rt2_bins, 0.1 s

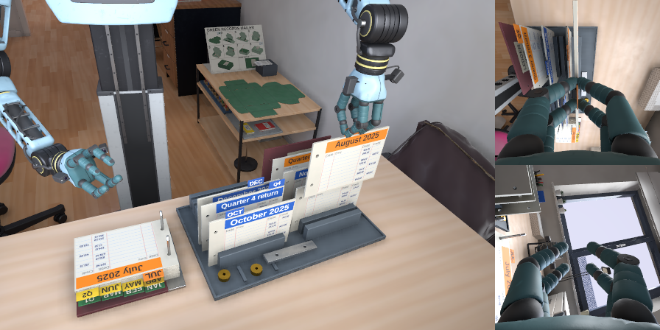R 465 -39 956, 72 65 25, -12 -23 96, 25, tips 19 -21 131, 19 21 131, -19 21 131, -19 -21 131. L 517 487 1053, 1 0 -100, 98 18 1, 0, tips 19 5 129, 19 -6 130, -19 -6 130, -19 6 130. Base. Camera 1111 73 1438, -77 23 -59, 25 97 6

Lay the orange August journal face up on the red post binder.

0 131 134 139 137 125 147 197 128 128 128 128 128 128 128 128 128 128 128 128 127 121 139 123 127 119 255 128 128 128 128 128 128 128 128 128 128 128 128 128 128 128
